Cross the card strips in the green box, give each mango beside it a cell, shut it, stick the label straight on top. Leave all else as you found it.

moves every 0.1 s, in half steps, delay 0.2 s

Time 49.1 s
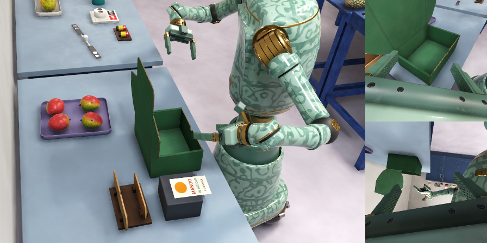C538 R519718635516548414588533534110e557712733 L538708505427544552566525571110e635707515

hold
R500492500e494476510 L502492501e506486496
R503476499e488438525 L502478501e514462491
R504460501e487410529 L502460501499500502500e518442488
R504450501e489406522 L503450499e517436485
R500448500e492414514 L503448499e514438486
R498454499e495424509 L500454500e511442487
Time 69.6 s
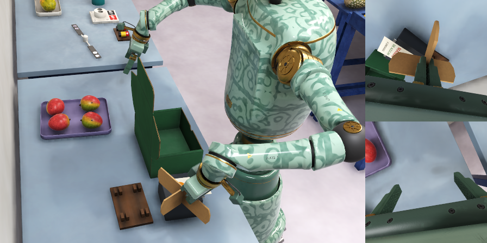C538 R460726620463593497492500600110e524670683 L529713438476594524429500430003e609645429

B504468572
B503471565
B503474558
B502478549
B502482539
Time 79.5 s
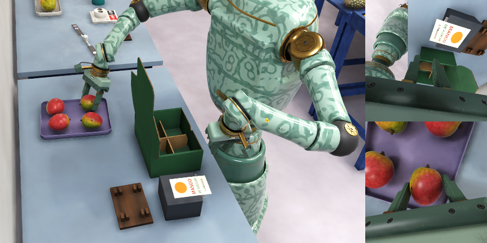C538 R431744577472593475433500574064e473680657 L545699473490594533404500472026e620668459

R516384502501502498497
R531382503504504495497
R550382504507506494497
R565384504507508492497
R577390502508510490497
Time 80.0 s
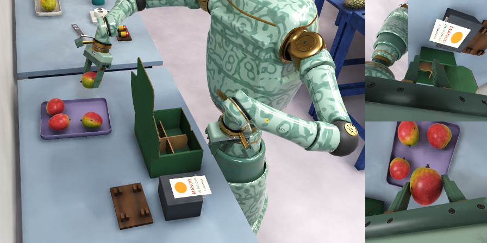C538 R435717577473593476434500575063e469669659 L545699473490594533404500472026e620668459

R586396499510510491497
R597408493510510491497
R606420485510512491497
R614440476509514493497
R621458465508514495497
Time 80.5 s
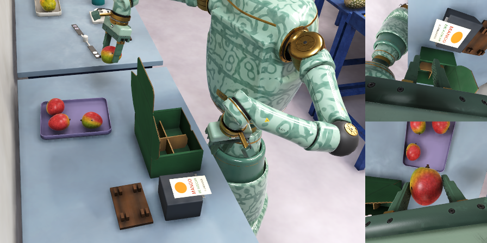C538 R455689577478596485441499580063e465654655 L545699473490594533404500472026e620668459

R622484455506512496497
R618504445503512497497
R608528432502514501497
R596546424499514502497e514496364
R582560416496512505497e522522367
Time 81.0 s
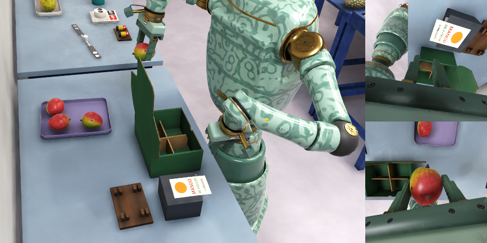C538 R485681567481598493451497587063e462638633 L545699473490594533404500472026e620668459

R567568410495510507497e529538374
R550576404493510506497
R537580399493508508497
R522580399492508510497
R510576403490508509500e546574432
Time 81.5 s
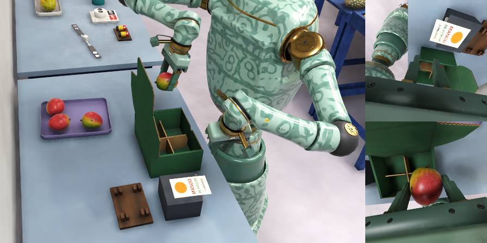C538 R504697544475597494461496592063e468642600 L545699473490594533404500472026e620668459

R500568412491506507500
R494558422492504505500
R491550430493504506500
R492544439493504506500
R495528462
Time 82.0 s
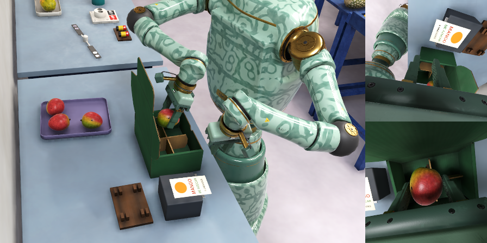C538 R506716520467594490467498594063e480659582 L545699473490594532404500472026e620668459

hold
hold
R499498502499500502497
R500500500499500502497
R500498500500500500497
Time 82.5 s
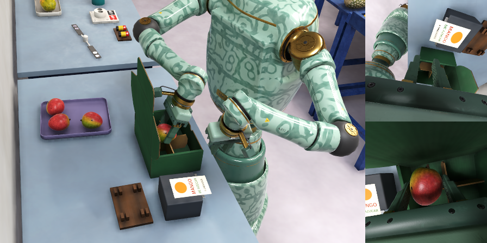C538 R504722512465593488469500595063e484664578 L545699473490594533404500472026e620668459

R498502499500500500497
R484522492500502500497
R473544485500502500497
R479560488500502500497
R491568496498500499497
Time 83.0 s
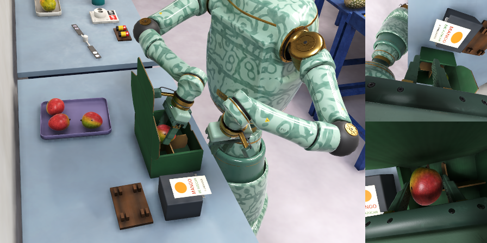C538 R503724511464593489469500595063e485665578 L545699473490594533404500472026e620668459

R500566500
R502558501
R502548501500500500500
R502538501
R502526501
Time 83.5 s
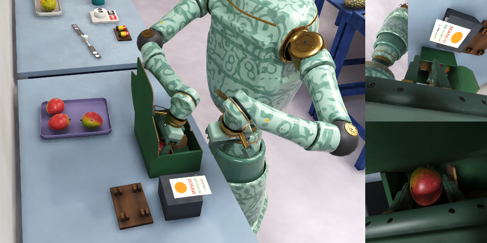C538 R500741510464593488470500595063e488676579 L545699473490594533404500472026e620668459

R502516501500500500509
R499508502
hold
hold
hold
